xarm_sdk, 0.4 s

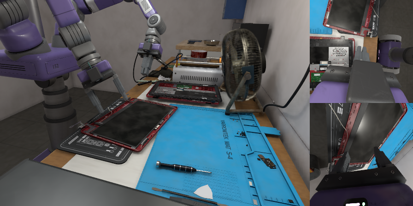R 485 -264 64, 50 -7 -86, 78 48 41, 73. L 499 -5 100, -5 -57 -82, -100 9 0, 3. Camera 754 -728 298, -25 88 -41, 96 28 2
right.set_servo_cartesian([484.7, -264.1, 64.4, 154.3, 16.9, 113.7])
right.set_gripper_position(660)
left.set_servo_cartesian([499.2, -5.0, 100.2, 179.9, -35.2, -95.2])
left.set_gripper_position(32)

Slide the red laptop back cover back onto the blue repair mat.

right.set_servo_cartesian([452.9, -244.8, 52.2, 168.5, 27.6, 146.4])
right.set_gripper_position(696)
left.set_servo_cartesian([499.4, -5.0, 100.1, 179.8, -35.2, -95.2])
left.set_gripper_position(50)
